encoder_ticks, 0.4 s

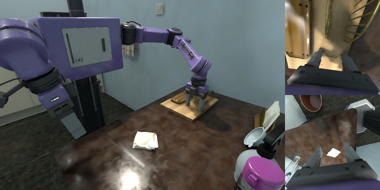R joints 140 64 40 128 -47 -75 -13, 405 -203 179, 3 24 -97, -99 10 0, 69. L joints 80 71 82 105 -73 -87 -30, 465 353 27, 0 0 -100, 100 -1 0, 62. Torso joints 690. Base. Camera 757 -278 419, -66 60 -45, 68 73 -1
3636,2772,2507,3502,1513,1194,1902,69,2953,2861,2978,3244,1219,1053,1711,62,690,0,0,2048

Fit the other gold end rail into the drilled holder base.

3637,2773,2507,3502,1513,1194,1902,69,2963,2866,2980,3252,1230,1039,1717,56,690,0,0,2048
